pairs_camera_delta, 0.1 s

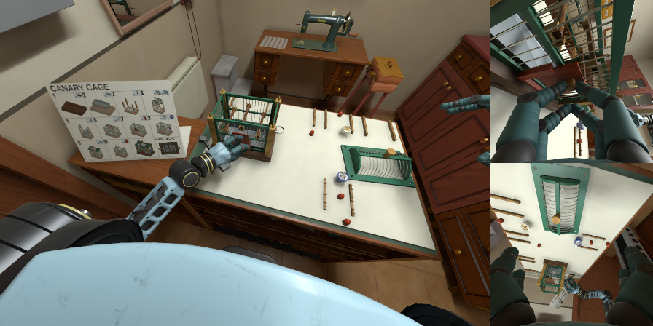R 540 -74 404, -44 40 81, -5 89 -46, 112, tips 19 -79 123, 19 79 122, -19 79 123, -19 -79 123. L -9 -66 574, 72 -44 54, 34 -45 -82, 7, tips 19 11 131, 19 -12 131, -19 -5 130, -19 5 130. Base. Head 14 57. Camera 562, 0 -54 -84

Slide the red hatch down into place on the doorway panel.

R: position x=+0 y=+0 z=+0 thumb thumb_x=+0 thumb_y=-1 thumb_z=-1 index index_x=+0 index_y=+1 index_z=+0 middle middle_x=+0 middle_y=-1 middle_z=+1 ring ring_x=+0 ring_y=+0 ring_z=+0 | L: position x=+0 y=+9 z=+13 rotation rx=-0.2 ry=+0.1 rz=+0.1 grip=-7 thumb thumb_x=+0 thumb_y=-12 thumb_z=-5 index index_x=+0 index_y=+21 index_z=-11 middle middle_x=+0 middle_y=+17 middle_z=-9 ring ring_x=+0 ring_y=-16 ring_z=-9 | base forward=+0 left=+0 turn_left=+0.0 | head pan=-0.2 tilt=+0.0
